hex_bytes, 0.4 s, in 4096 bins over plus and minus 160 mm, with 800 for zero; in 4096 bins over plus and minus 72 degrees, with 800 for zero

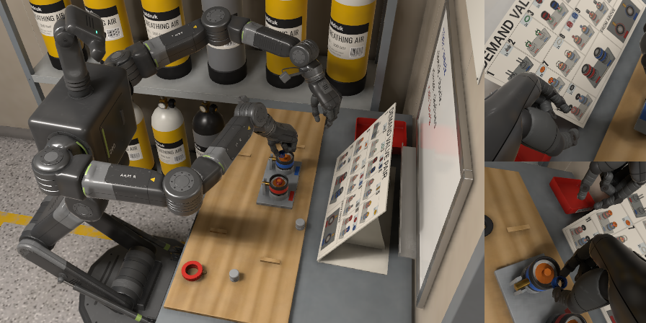R 66 1102 1148, -1 100 0, 92 1 39, 7, tips 15 31 125, 15 63 125, 7 43 71, -10 41 64, -21 39 58. L 198 1056 1228, -1 100 0, -67 0 75, 14, tips 15 -26 124, 15 -68 126, 6 -43 74, -10 -40 66, -21 -39 59. Base. Camera 2049, -4 70 71, 100 5 0

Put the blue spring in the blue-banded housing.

89D8A585B800800800F8680080080080080080080080080080080080080080080073081A85A800800800DB3800800800800800800800800800800800800800800800800800800
